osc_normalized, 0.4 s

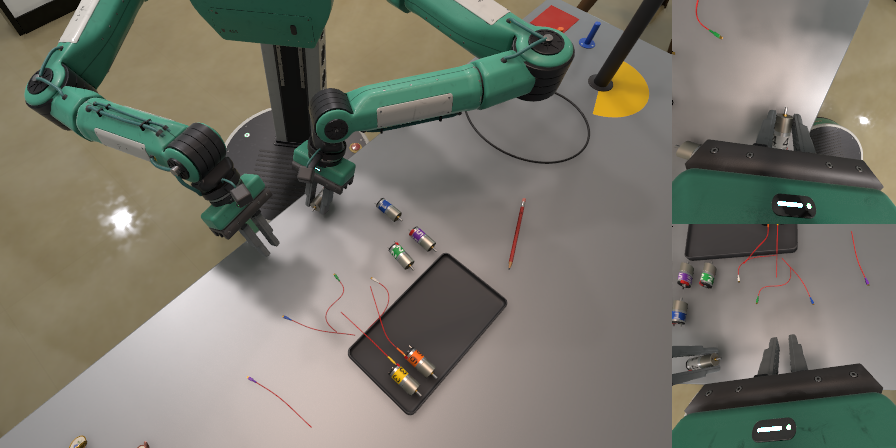R 666 126 82, 27 50 -82, 88 -47 1, 15. L 535 192 33, 25 -11 -96, -42 -91 0, 24. Camera 1028 307 814, -50 -8 -86, -15 99 0

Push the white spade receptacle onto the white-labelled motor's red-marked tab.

[-0.003, 0.512, -0.016, 0.000, 0.000, 0.000, 0.72, -0.065, 0.087, 0.313, -0.002, 0.002, 0.000, 1.00]
